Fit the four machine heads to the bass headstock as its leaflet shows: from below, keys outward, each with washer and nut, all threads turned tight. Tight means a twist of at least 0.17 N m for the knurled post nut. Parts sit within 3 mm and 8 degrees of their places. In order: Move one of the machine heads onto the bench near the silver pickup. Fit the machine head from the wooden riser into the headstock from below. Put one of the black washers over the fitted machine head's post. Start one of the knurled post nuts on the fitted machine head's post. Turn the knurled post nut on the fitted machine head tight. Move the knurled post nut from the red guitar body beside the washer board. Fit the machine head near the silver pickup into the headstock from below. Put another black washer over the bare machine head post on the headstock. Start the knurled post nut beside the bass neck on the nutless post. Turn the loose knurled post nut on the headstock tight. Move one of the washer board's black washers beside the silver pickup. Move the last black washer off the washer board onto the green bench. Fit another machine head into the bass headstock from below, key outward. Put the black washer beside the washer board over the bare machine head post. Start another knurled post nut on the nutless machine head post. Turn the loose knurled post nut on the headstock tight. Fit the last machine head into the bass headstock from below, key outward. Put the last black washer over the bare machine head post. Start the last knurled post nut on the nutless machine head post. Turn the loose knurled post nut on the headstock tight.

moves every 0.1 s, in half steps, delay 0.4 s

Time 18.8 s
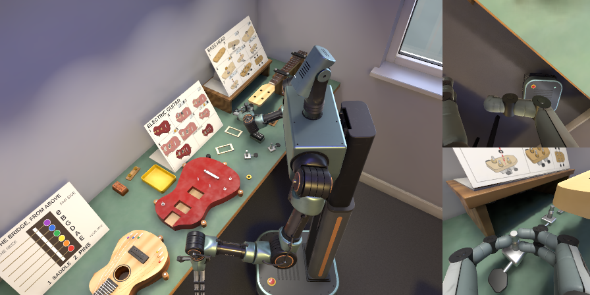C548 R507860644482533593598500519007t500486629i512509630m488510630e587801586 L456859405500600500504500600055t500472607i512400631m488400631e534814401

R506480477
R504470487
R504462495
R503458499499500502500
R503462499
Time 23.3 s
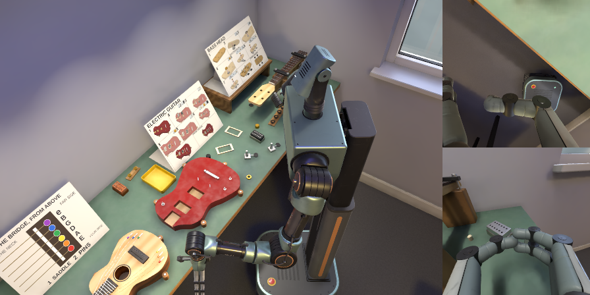C548 R601854670575529560563499422000t500495628i512502630m488502630e590770609 L456859405500600500504500600055t500472607i512400631m488400631e534814401

R445522436503486497500t500486502i500516501m500516501
R427522432504484501500
R411520431504482506500
R403514437505484510500
R398508439506486514500t500499500
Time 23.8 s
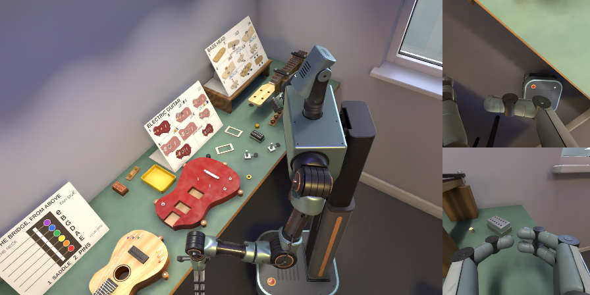C548 R597857664573526563566497425010t500485629i512512630m488512630e592775605 L456859405500600500504500600055t500472607i512400631m488400631e534814401

R395502447506486519500
R391496452508486521500
R392490459508488521500
R392486463508490521500
R388482470508488521500
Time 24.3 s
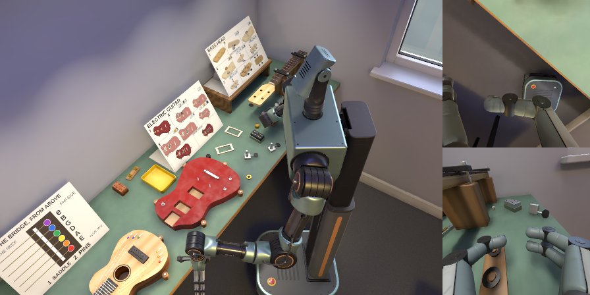C548 R573861647562528574576504435028t500477630i512522631m488522631e593790594 L456859405500600500504500600055t500472607i512400631m488400631e534814401

R388478476508490520500
R386474482508490520500
R386474488510490516500
R393478499510492509500
R401486508508494501500
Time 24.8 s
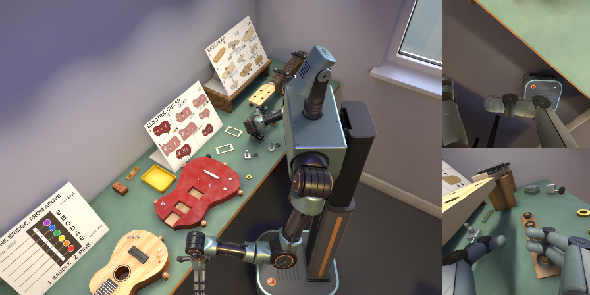C548 R542859637547533582580524444028t500477630i512522631m488522631e585802585 L456859405500600500504500600055t500472607i512400631m488400631e534814401

R415496515508496490500
R433506518504498480500
R456516519501498471500
R473524519498500466500
R489528513495502463500
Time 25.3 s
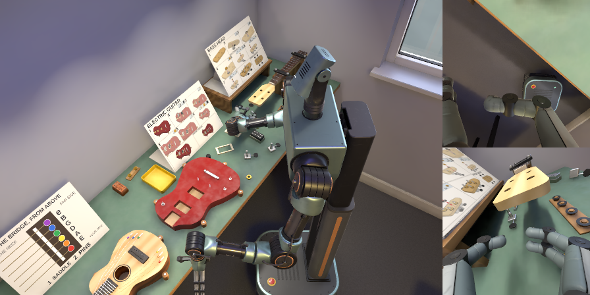C548 R513854635538531587580536452028t500477630i512522631m488522631e566812576 L456859405500600500504500600055t500472607i512400631m488400631e534814401

R501526509494502467500
R507520504493502475500
R508510502497502484500
R504504499
R503500499499500497500
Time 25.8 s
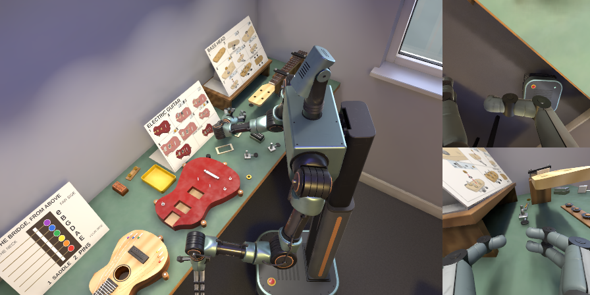C548 R501858640545519587587514452028t500477630i512522631m488522631e545813570 L456859405500600500504500600055t500472607i512400631m488400631e534814401

hold
hold
hold
hold
hold
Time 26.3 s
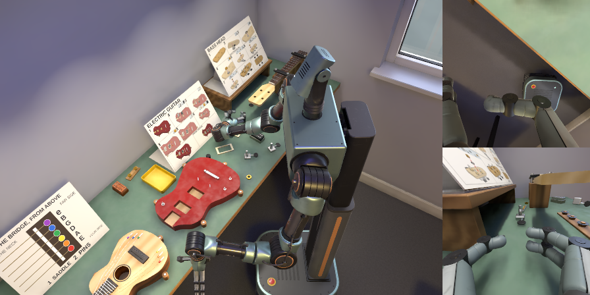C548 R502861641548516586587500451028t500477630i512522631m488522631e539812569 L456859405500600500504500600055t500472607i512400631m488400631e534814401

R515502511
R530506524
R543508535
R547508545
R547510551
R541508555501500503500
R534506557
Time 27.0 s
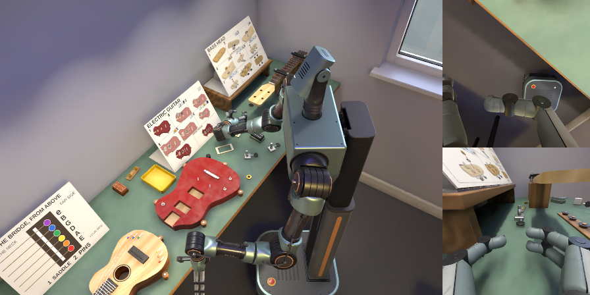C548 R505862643548516586587500451028t500477630i512522631m488522631e541812570 L456859405500600500504500600055t500472607i512400631m488400631e534814401

R528504555
R526500550
R526500544
R527500540
R524498537
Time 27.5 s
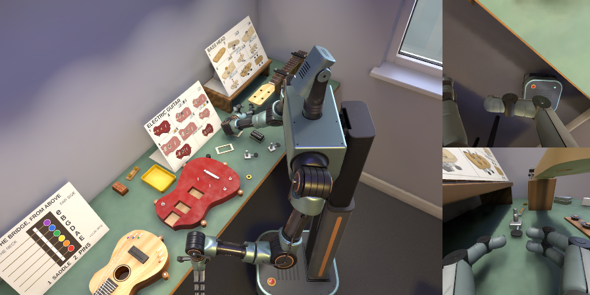C548 R516865657548515586587501451028t500477630i512522631m488522631e546810577 L456859405500600500504500600055t500472607i512400631m488400631e534814401

R522496535
R520498530
R517498526
R514498521
R513498517
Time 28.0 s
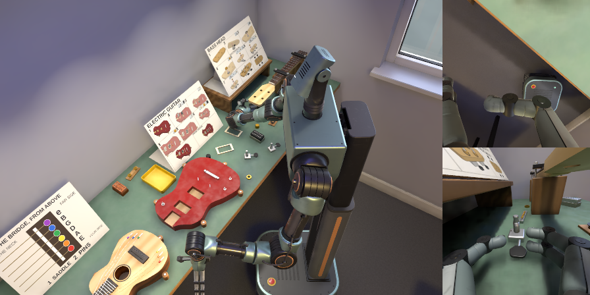C548 R522866669548515586587501451028t500477630i512522631m488522631e545807582 L456859405500600500504500600055t500472607i512400631m488400631e534814401

R513498517
R513496517
R510496516
R508498509
R504498501
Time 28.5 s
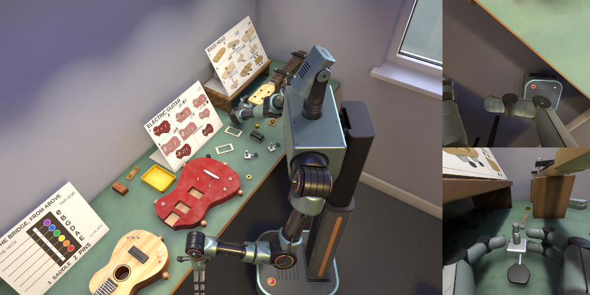C548 R526866676548516586587501451028t500477630i512522631m488522631e543804585 L456859405500600500504500600055t500472607i512400631m488400631e534814401

hold
hold
hold
hold
Rt500506500i500495500m500495500
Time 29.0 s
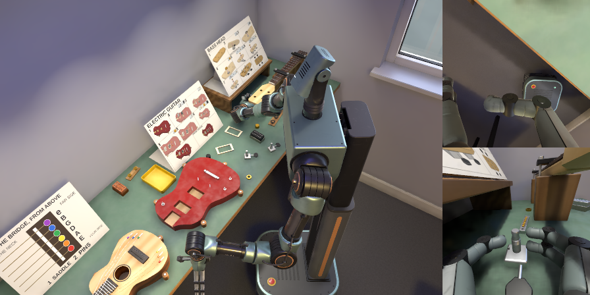C548 R528866679548516586587501451028t500477630i512522631m488522631e541803586 L456859405500600500504500600055t500472607i512400631m488400631e534814401

hold
Ri500495500m500495500
Rt500503500i500495500m500495500
Rt500502500i500495500m500495500
Rt500503500i500495500m500495500
Rt500503500i500495500m500495500
Rt500504500i500495500m500495500
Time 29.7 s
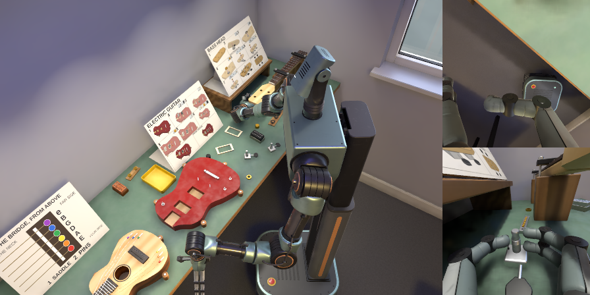C548 R528866679548516586587501451018t500482630i512517631m488517631e541803586 L456859405500600500504500600055t500472607i512400631m488400631e534814401

Rt500500499i500499500m500499500
Rt500502497i500499498m500498498
Rt500505496i500497497m500496497
Rt500507496i500496497m500495497
R501494498t500506497
